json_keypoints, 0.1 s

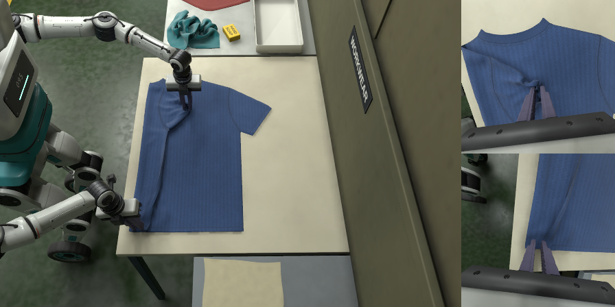R 478 -330 20, 21 1 -98, 98 1 21, 15. L 620 178 27, 0 1 -100, 100 1 0, 13. Base. Camera 794 -829 1310, 0 52 -85, 100 0 0
{"right": {"points": [452.4, -330.4, 137.2, 460.9, -329.9, 16.3, 494.7, -329.6, 23.6]}, "left": {"points": [620.0, 177.7, 147.2, 636.5, 178.5, 27.2, 603.1, 178.1, 27.3]}, "base": [0.0, 0.0, 0.000]}

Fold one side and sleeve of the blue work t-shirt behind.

{"right": {"points": [451.3, -330.5, 135.9, 460.9, -329.9, 15.1, 494.5, -329.6, 22.7]}, "left": {"points": [620.0, 178.2, 147.2, 635.1, 179.1, 27.2, 604.7, 178.8, 27.2]}}
